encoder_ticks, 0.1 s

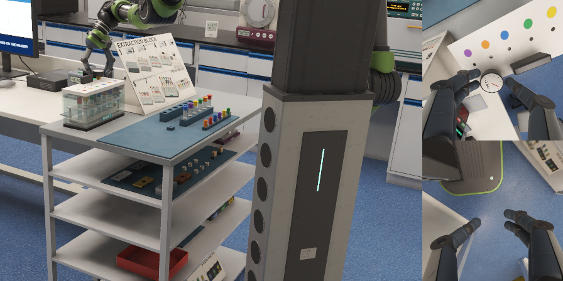R joints 1 -26 85 -1 -98 -1, 151 -223 713, 0 0 -100, 100 0 0, 39, tips 0 -29 145, 12 28 147, -12 28 147. L joints 13 51 38 -40 -93 -85, 701 440 1029, 0 0 -100, -32 95 0, 42, tips 0 30 145, 12 -29 147, -12 -30 147. Torso joints 758. Base. Camera -1176 649 1435, 89 -32 -33, -31 -95 7
2058,1750,3013,2040,927,2039,39,0,-29,145,12,28,147,-12,28,147,2199,2630,2485,1592,992,1075,42,0,30,145,12,-29,147,-12,-30,147,758,0,0,2048

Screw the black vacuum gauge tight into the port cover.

2058,1750,3013,2040,927,2039,40,0,-29,146,12,28,147,-12,28,147,2199,2624,2495,1591,1002,1056,32,0,26,145,12,-24,147,-12,-24,147,758,0,0,2048
